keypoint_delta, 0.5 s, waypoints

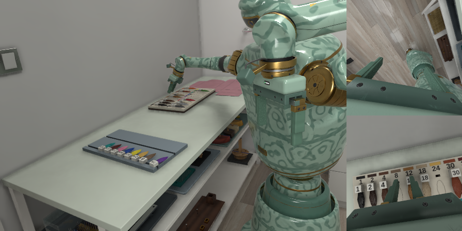R -56 416 1669, -42 87 24, 48 0 88, 29. L 204 240 533, 4 100 1, -26 0 97, 110. Base. Camera 490, -3 33 94, 100 10 0

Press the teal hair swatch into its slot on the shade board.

R432493342503500450465500461 L500500500 B500500500
